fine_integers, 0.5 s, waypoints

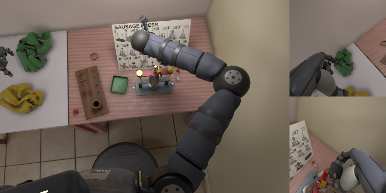R 542 -306 1077, 1 -1 -100, 1 -100 1, 43, tips 14 19 124, 24 76 125, 6 77 125, -10 43 56, -22 42 51. L 600 360 1072, 0 0 -100, -100 0 0, 56, tips 15 2 124, 15 -95 125, 6 -43 74, -10 -40 66, -21 -39 60. Base. Camera 169 -174 1869, 27 -3 -96, -11 -99 0
54213,-30618,107660,31362,162,94,4276,1436,1859,12416,2361,7585,12514,615,7686,12498,-1004,4317,5589,-2179,4179,5098,59958,35982,107237,22204,-22193,-41,5561,1481,152,12433,1521,-9469,12542,632,-4350,7413,-981,-4013,6578,-2109,-3946,5956,0,0,0

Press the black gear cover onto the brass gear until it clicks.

53237,-27201,107417,31363,29,-61,2812,1947,5352,11320,2162,5789,12113,607,5784,11898,-1019,4345,5570,-2141,4178,5096,59933,36008,107156,22201,-22188,-44,5540,1466,148,12435,1524,-9488,12539,634,-4366,7356,-987,-4006,6581,-2080,-3950,5961,0,0,3
